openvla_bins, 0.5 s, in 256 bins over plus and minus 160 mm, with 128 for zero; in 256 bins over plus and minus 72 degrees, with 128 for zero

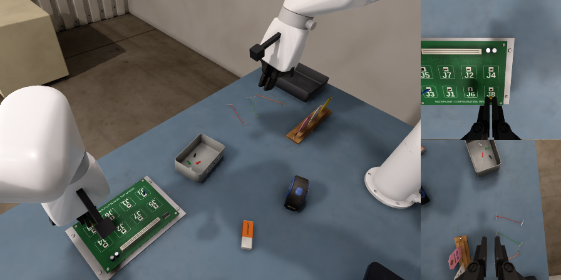R 155 -161 733, -25 75 61, -61 -62 50, 12. L -240 144 529, -9 68 72, -69 48 -55, 3. Camera 572, 9 -69 -72

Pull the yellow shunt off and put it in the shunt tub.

128 128 128 128 128 128 35 184 85 153 128 128 128 0
